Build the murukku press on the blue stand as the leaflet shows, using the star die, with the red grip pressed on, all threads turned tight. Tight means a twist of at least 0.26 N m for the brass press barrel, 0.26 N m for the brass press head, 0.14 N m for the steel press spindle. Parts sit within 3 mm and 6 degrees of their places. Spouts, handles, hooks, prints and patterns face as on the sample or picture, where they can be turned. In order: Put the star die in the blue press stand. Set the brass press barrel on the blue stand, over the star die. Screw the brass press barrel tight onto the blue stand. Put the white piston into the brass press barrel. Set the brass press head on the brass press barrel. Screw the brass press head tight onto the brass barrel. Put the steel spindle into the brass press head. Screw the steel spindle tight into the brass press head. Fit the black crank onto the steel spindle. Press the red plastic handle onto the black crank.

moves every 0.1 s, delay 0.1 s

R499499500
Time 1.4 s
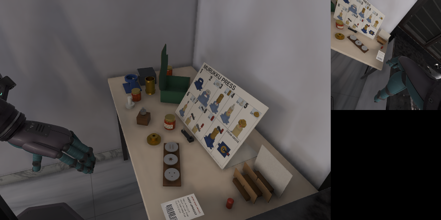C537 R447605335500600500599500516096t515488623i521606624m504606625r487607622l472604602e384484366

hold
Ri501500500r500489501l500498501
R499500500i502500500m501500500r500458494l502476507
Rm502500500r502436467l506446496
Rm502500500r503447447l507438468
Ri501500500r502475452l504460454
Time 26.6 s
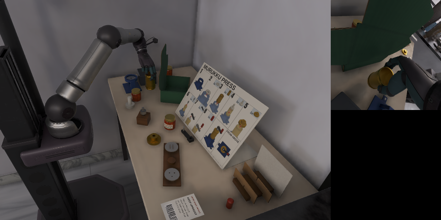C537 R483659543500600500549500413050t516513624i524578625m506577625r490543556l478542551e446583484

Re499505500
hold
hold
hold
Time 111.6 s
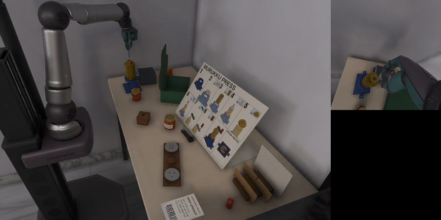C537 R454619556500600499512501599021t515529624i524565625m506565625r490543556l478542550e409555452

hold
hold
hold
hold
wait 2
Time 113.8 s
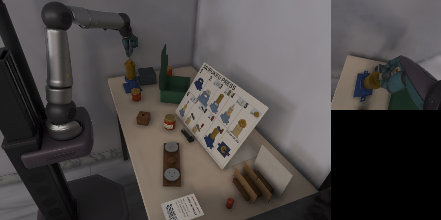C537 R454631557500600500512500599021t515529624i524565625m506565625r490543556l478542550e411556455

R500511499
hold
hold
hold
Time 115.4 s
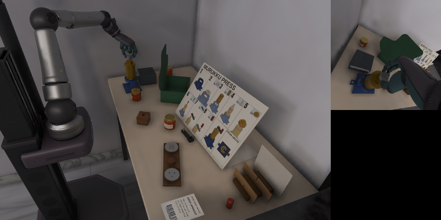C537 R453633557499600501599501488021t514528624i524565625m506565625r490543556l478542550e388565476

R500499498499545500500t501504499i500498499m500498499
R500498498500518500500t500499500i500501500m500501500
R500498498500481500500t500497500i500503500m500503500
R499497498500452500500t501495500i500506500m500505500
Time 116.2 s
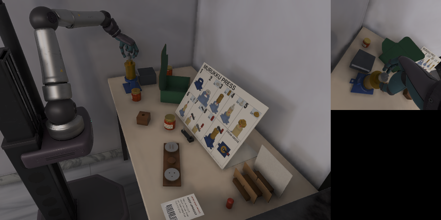C537 R454633557499600499599501517036t514521624i524572625m506572625r490542559l478540553e389563474

R499499499501440499500
R499497499502447499500r500499504l500500503
R500497499501452500500
R500498499501453500500l500500502
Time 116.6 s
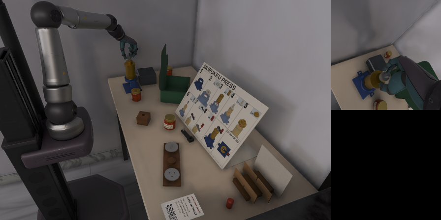C537 R453633557500600499569501572036t515521624i524572625m506572625r490540564l479539558e400556459

R501498499501453500500r500500501
R501498499502453500500e528503501
R501498499501449501500
R500499499501443501500
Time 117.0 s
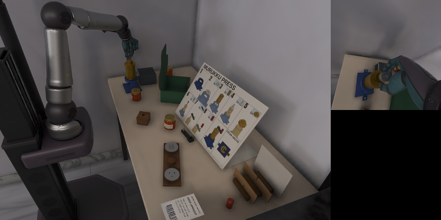C537 R453633557500600499520501598036t515521624i524572625m506572625r490540566l479539560e410555456

R500498500501436501500
R500498499501431501500
R500498499501428501500t500504500i500495500m501496500
R501499498500427502500
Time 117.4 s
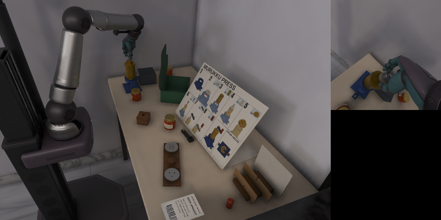C537 R453633557502600499440502580035t515522624i524572625m506572625r490540566l479539560e424561463

R501499498500436502500t500504500i500495500m500496500e537544546
R501500498500458502500t500499500i500495500m500496500
R500500498500480501500t500499500i500499500m499500500
R499500497t501507499i499496499m500497499r500501499l500500499
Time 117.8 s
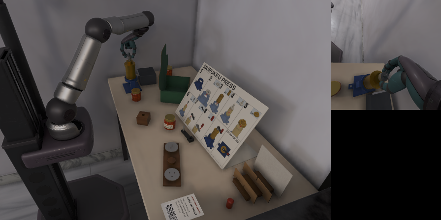C537 R454633558500600500403500525027t515524624i524566626m506567625r490540566l479539560e437574477

Rt501516497i499493498m500495498r500500497l501500497
Rt502522494i499490497m500491497
Ri499490497r500500497l501501497
Rt502520494i498488497m500490497r500500497l501501497
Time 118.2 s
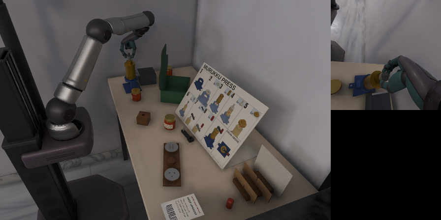C537 R454633557500600500403500523022t515528624i524565625m506566624r490540563l479539557e438575478

R499500499500509500500t502521493m500489496r500500497
R499500499500531500500r500500497l500500498
R499500499500553500500t502523492i499488496r500500497l500500498
R499500498500568500500t502524492l500500498
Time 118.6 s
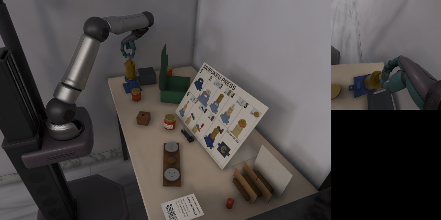C537 R454633557500600500409500542022t515528624i523564625m507565624r491540560l479540554e437572476

R499501498500571499500r500501498l500501498
R500501498500570499500t504523492
R500501498501567499500
R500500498501560500500t506521493i498491497r499501499l500501499
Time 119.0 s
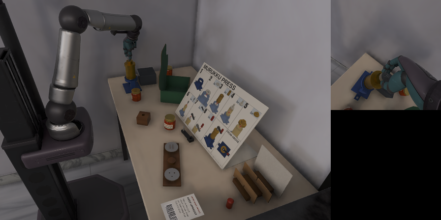C537 R453634557500600498471501596021t513528624i525563625m507565624r491541558l479541552e422560461

R500500498501553499500t505520494m499491497
R499500499501547499500m499490497r499501499
R499500499501546499500i498489497r500501499e467498503
R499500499500545499500
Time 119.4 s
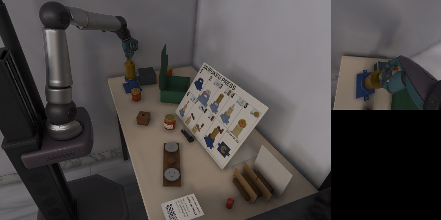C537 R453634557500600500534501594021t515529624i524565625m506565625r490542557l478541551e409555455

R499500499500546499500
R499501499499550499500
R500501499499556499500
R500500499499563499500t505518495i497490497m499491497r500501499e464523547
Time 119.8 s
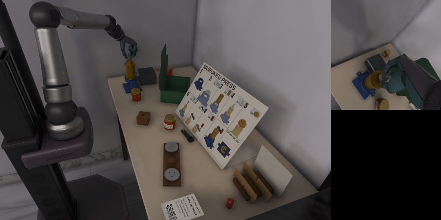C537 R453634557499600500580501561021t515529624i525565625m506565625r490542556l478541551e399556460

R500500499499568499500
R500500499499572499500m500492497
R499500499499573499500t503519494m500493497
R499500499499562499500t501511498i500495499m500496499
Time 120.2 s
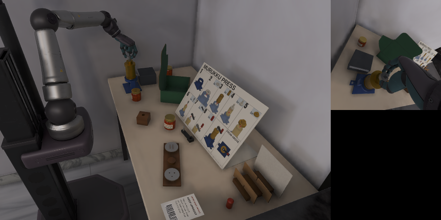C537 R454634557499600501599501483022t516528624i523565625m506564625r490543556l478541551e388565477

R499500499499540499500t500501500i500499500m500499500
R499499499499507500500t500498500i500502500m500502500
R499499499499472500500t501496500i500504500m500504500
R499498499500445500500t501495500i500507500m500506500r500499502l500499501
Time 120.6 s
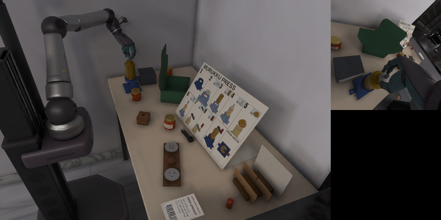C537 R454634557500600500585500447025t516525625i524566625m506566625r490543556l478541551e388576491

R499498498500432500500t500495500m500506500r500498504l500499503
R499499498500428500500t499498500l500499503
R498500499500430499500r500499506l501499505
R499499499501435499500m501500500l500499503
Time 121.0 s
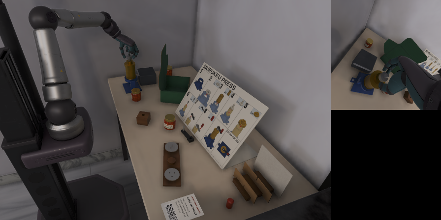C537 R454634557499600499597501523036t516521624i524572625m506572625r490541559l478540554e390563472

R499498499501442499500l500500503
R500497499501448499500r500500502l500500502
R500497499501452499500r500500502
R501497499501454500500l500500502
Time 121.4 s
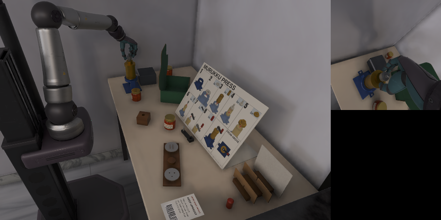C537 R453634557500600499560501580036t515521624i524572625m507572625r490541564l478540558e401556458

R501498499501454500500r500500502
R501498499501454500500l501500501
R500499500501449501500e533507511
R500499500501442501500
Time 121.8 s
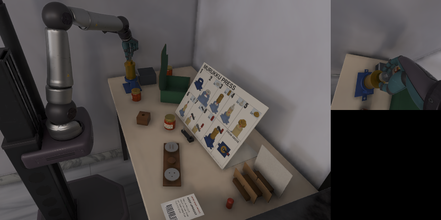C537 R453634557501600499509501600036t515521624i524572625m507572625r490541566l479540559e411556456

R500498500501435501500l500499500
R500498499501430501500
R501498499500427501500t500505500i500495500m500496500
R501499499500426501500e547546549
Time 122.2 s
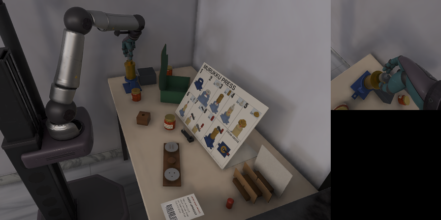C537 R453634557501600500437501577035t515521624i524572625m507572625r490541566l479539559e425561463

R501500498500439502500t500505500i500495500m500496500
R500500497500462502500t499500500i500495500m500496500
R500500497t500501500i500499500m499500500
Rt500510498i499495499m500497499r500500499l500501499
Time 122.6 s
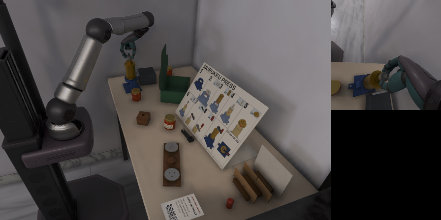C537 R453634558500600501403500526027t516525625i524567626m507567625r490541566l479539559e438574477

Rt501518495i499492497m500494497r500500497l501500497
Rt501511497i499495498m500496499
Rt501511497i499494498m500496499r500500497l501501497
Rt501513496i499493498m499495498r500500497l501500497
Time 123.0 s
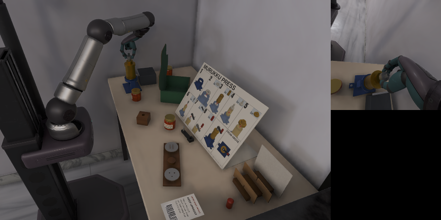C537 R454634557500600500402500522022t515528624i524566625m506566624r490541563l479539557e439575478

R499499499500513500500t501515496i499492498m500494498
R498500499500536499500t501516496i499491498m500493498r500500497l500500498
R498500499500557499500r499500497l500500498
R499500499500569500500t501517495i499491498
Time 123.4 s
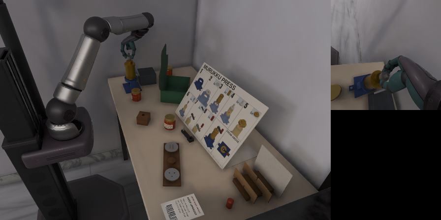C537 R454634557500600500411501545022t515528624i524565625m506565624r491540560l479539554e437572475

R499500499500572500500t502519494m499493497r500501497l500501498e450464462
R500500499500571500500t503521493i498490497m499492497r500501498
R499500498501567499500t504524492i498489497m499491497
R500500498501559499500r500501499l500501499
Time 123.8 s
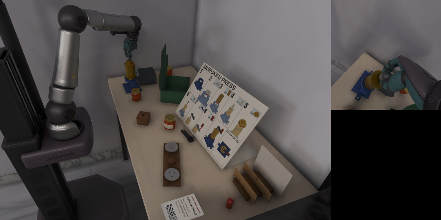C537 R453634557500600498475502597021t515528624i524564625m506565624r490541557l479540552e421559461

R500500499501551499500
R499500499501547499500t503522492i498488496
R499500499500546499500t503521493i498489496r499501499l500501500
R499500499500545499500t502519494m500492497
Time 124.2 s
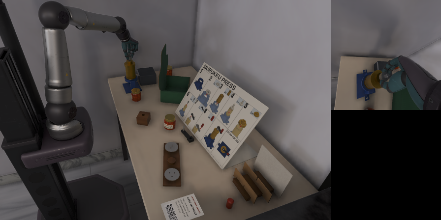C537 R453634557499600499537501593021t515529624i524565625m505565624r490542557l478541551e408555456

R500500500500546500500e468506518
R500500499500551499500
R500500499500557499500
R500500499499563499500t502521493m500491497
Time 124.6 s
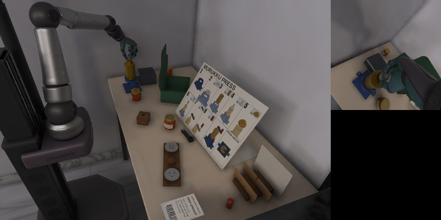C537 R453635557499600500582501557021t515529624i524565625m505565624r490542556l478542551e398557461

R500500499499568499500
R500500499499571499500
R500500499500573499500
R500499499500558500500t501510498i499495499m500496499
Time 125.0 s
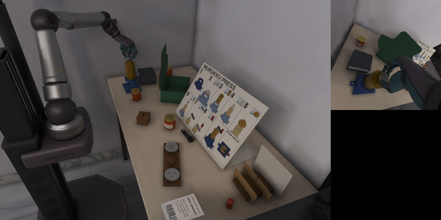C537 R453635557500600500598500480021t515529624i524565625m506565624r490542556l478542551e387566478

R500499498499535500500t500499500i500501500m500500499
R500498498499499501500t500498500i500502500m500502500
R500498498500465501500t501496500i500505500m500504500
R499498498500441501500t501495500i500506500m500506501r500499502l500499502
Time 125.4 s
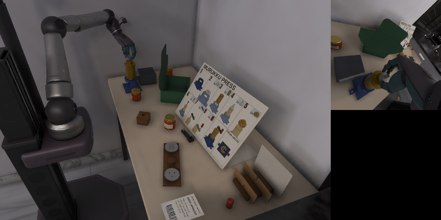C537 R454635557500600500584500445025t515526624i524566625m506566624r490542556l478542551e388576491

R498499498500430500500t500495499r500499504
R498500499500429500500t499496500r501497505l501498506
R498500500501431500500t500499500m501501500r500499506l501499503
R499499499501436500500r500500504l501498504
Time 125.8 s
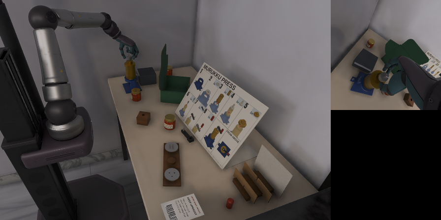C537 R454634557499600499599501517036t515521624i524572625m506572625r490541560l478541554e390562472

R499498499501443499500r500501503l501499503
R499498499502449499500t500501500r500500502
R500498499502453499500r500500502l500500502
R500498499501454500500
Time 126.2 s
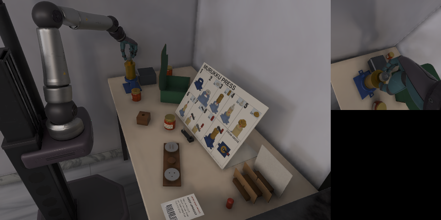C537 R453635557499600499558501582036t515521624i524572625m507572625r490540565l479539558e401556458

R501498499501454500500r500500501l500500501
R500498500501453501500e530504505
R500498500501447501500
R499498500501440501500
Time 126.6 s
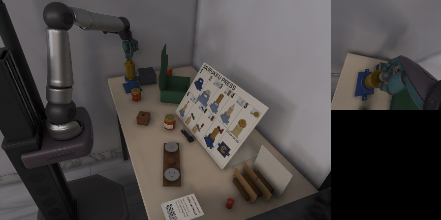C537 R453635557500600498506502600035t515522624i524572625m507572625r490540566l479539559e412556456

R500498500501434501500
R500498500501430501500t500502500i500498500m500498500
R500498499501428502500t500505500i500496500m500495500
R501499498501427502500i500496500e544546548
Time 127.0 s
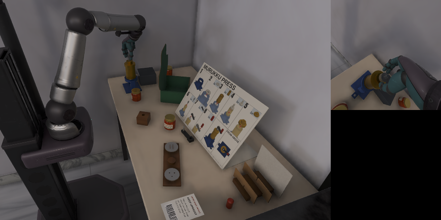C537 R453634557501600499442502581035t515522624i524572625m507572625r490540566l479539559e427562464

R501499498500444502500t500504500i500496500m500495500
R500500498500467501500t499498500i500496500m500496500
Rt499501500i499500500m500499500
Rt500511497i499496499m500496498r500500498l500500499
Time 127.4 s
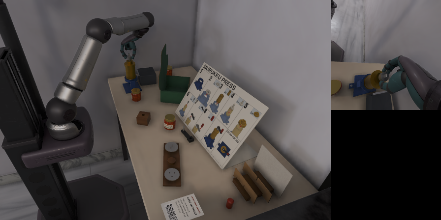C537 R453635557501600500403501523026t515525624i524567625m506566625r490540566l479539559e438574478

Rt501519495i499493498m499493497r500500497l501500497
R500500499t501514497i500495499m499494498
Rt502515496i500494498m500493497r500500497
Rt502515496i499493498m500492497r500500497l501500497
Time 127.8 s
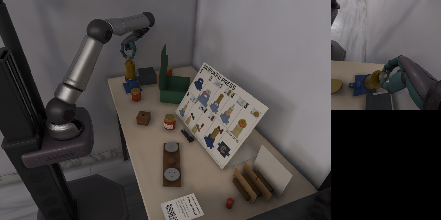C537 R454635557500600500402500522023t515528624i524566625m506566625r490540563l479539557e439575478

Rt502517496i499491498m500490497
Rt502517495r500500497
R499500499r500501497l500500498
hold
R499500499
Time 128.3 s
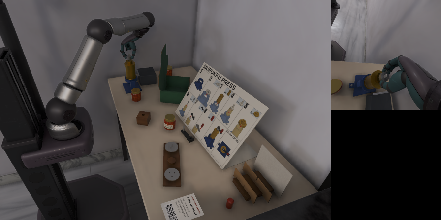C537 R454635557500600500402500522022t515528624i524565625m506565625r490540559l479539554e439575478

Rt502520494i498491497m500490496r500501498l500501499
Rt502522493i498490497m499489496
Rt503524492i498489496m499488495l500501499
R499500499500507500500r499501499l500501499
R499500499500529500500
